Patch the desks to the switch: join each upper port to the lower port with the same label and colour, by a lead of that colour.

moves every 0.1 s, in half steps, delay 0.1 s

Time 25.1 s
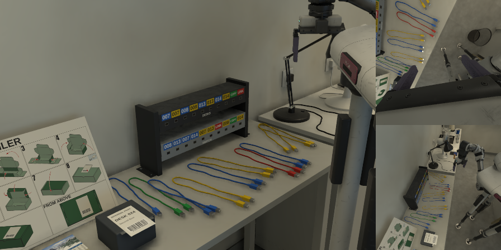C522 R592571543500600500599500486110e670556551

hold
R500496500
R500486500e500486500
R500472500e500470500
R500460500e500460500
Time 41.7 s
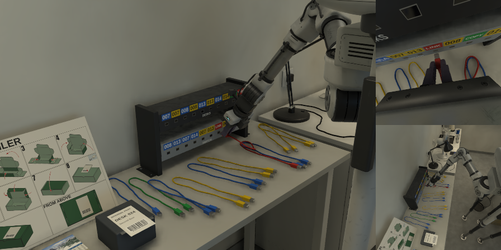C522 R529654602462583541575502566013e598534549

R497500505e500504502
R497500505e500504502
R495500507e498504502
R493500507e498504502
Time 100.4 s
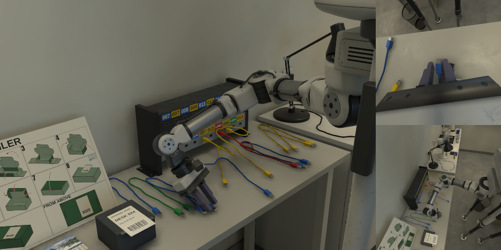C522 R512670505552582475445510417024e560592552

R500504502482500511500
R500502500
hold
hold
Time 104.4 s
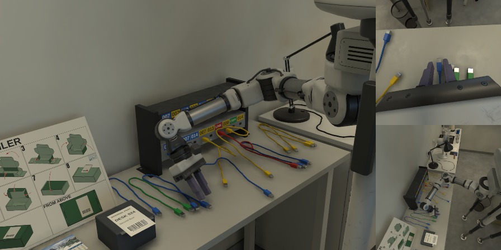C522 R507664509547582466441500419024e563591553

R500518510500518502500
R499520508500514500500
R501520504500508500500
R500518500500504500500
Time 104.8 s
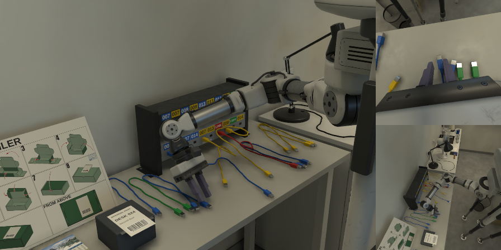C522 R507668511542582461432500427024e566594554

R500512500
R500508500
Re496494501
hold
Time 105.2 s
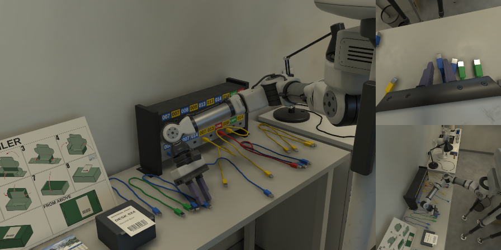C522 R507671511542582461431500427024e566595554

hold
hold
hold
R500500500500500500476
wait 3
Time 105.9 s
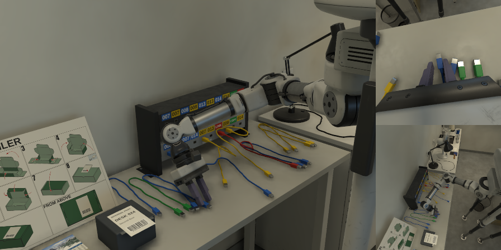C522 R507671511542582461431500427024e566594554

hold
hold
R498492502500502500500
R496474503500504500500
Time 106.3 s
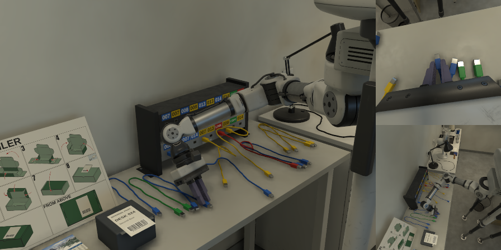C522 R507670511542582461431500427013e566594554

R490452504500514500500
R481434507500528500500e522472510
R472428513500542500500e526466512
R465434518500554500500e532476511
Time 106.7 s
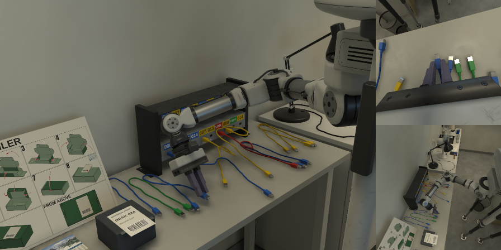C522 R504659512535582455421500439013e570589556

R463444521498560500500e542482511
R463454523498562500500e540484509
R468462524500562500500e546486508
R470468527500562500500e552488507
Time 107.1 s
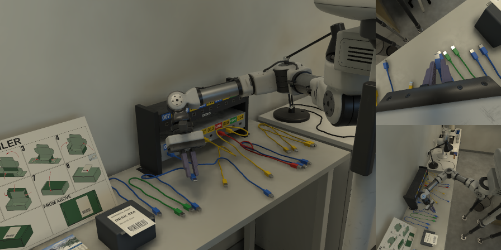C522 R496648517512582444402500479013e579585558

R475474529500562502500e550490506
R477480530500562502500e556488505
R481486532500564500500e553488503
R488490535498564500500e555488501
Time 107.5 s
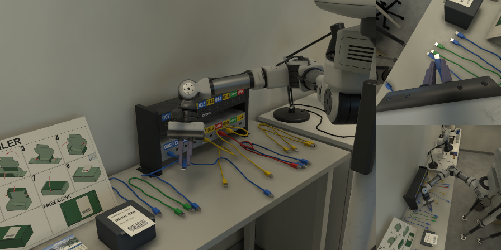C522 R491642523485582445403500526013e590582559

R492494538500562502500e561478500
R499498539500562502500e556474496
R503500540500562500500e554472497
R508500543500562500500e550464493
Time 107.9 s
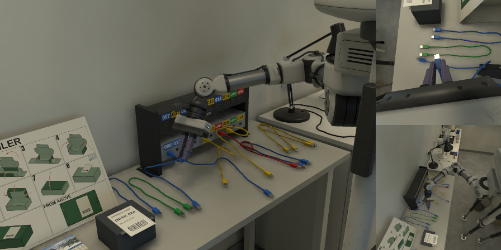C522 R489641532461582457426500567013e602577558

R511508543500564500500e547460492
R513508542500564500500e539450491
R517510540500562500500e523438490
R517512538500562500500e508438490
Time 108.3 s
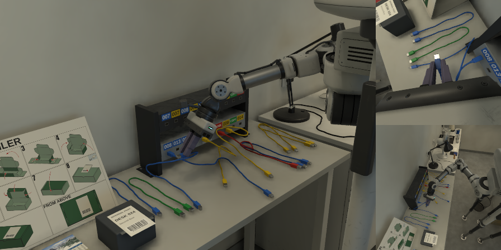C522 R492643540446582480464500593013e610567556

R516516536500564500500e505460493
R516518534500564500500e510498498
R516518532500564500500
R514518532500564500500
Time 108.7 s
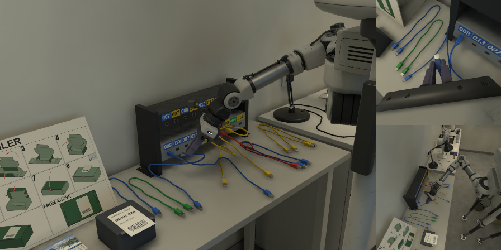C522 R496646548443582506510500600013e612565556

R510518535500566502500
R506520535500566502500e481562507
R500520536500562500500
R490520538500554500500
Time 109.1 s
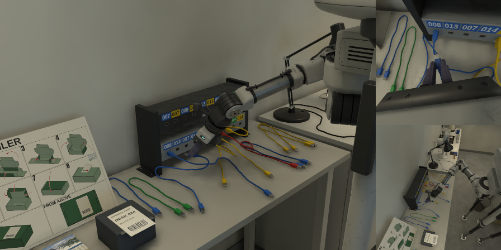C522 R498650555452582531555500584013e609578557

R483516540500542500500
R478510534502524500500
R478504528502512500500
R481500521500504500500e478498502
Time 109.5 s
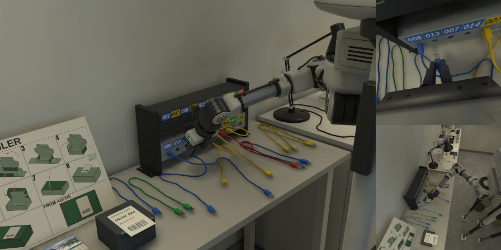C522 R494653563462582543574500567013e600584558

R487500517e490494502
R490500512e492494501
Re498500500
R498500502
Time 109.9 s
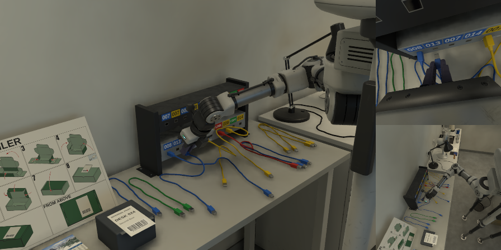C522 R491653566462582543575500566013e599583558

hold
R500500500
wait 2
R496500503498500500500
R495500505496502501500
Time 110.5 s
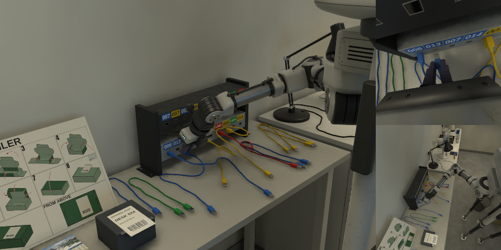C522 R491653566462582543575500566013e598583558

R493500507
R493500507
R495500505
R495500505
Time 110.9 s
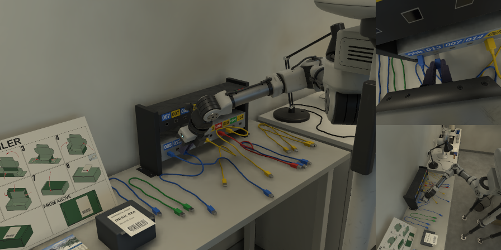C522 R489654568462583542576501565013e598584558

R495500505
R495500507
R493500507
R493500507
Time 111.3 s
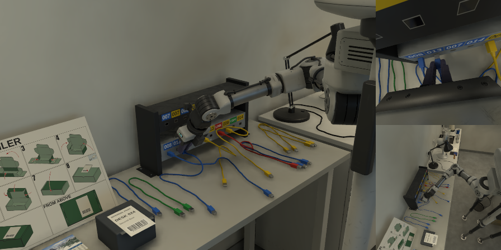C522 R488654569462583542576501565013e597584558

hold
hold
R497500505
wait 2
R490500512
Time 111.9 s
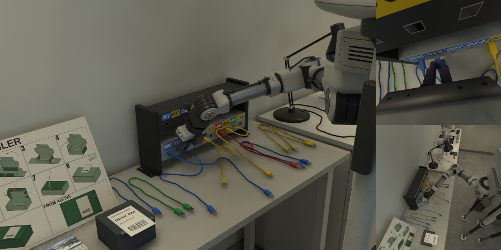C522 R488653569463583542576501565013e596584558

R485500519
R483500519e490494502
R482500523
R483500521
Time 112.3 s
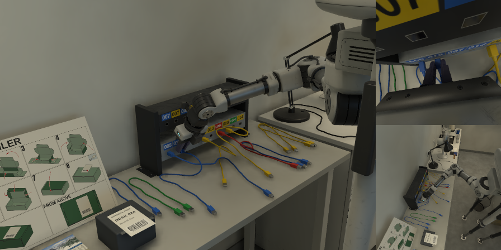C522 R486654571463584541576501565013e594583559

hold
R487500517
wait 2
R492500512
R497500505
R500500502
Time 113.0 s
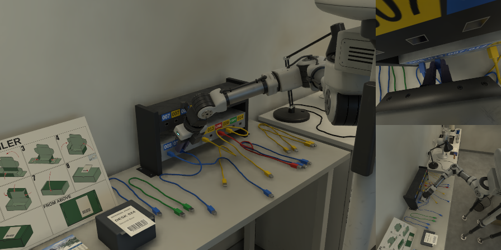C522 R486654571463583541576501566013e595583559

R500500500
hold
hold
R502498500500500502511
hold
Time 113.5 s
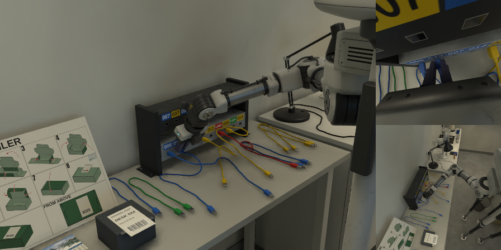C522 R486654571462583542575502566013e595584559

hold
hold
R504494497
R510484490
